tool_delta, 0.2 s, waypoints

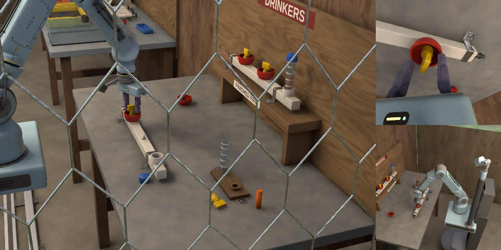R -196 696 1563, 0 100 0, -74 0 68, 44. Base. Camera 787, 1 44 90, 100 -1 0

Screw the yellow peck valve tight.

R510496500501500448500
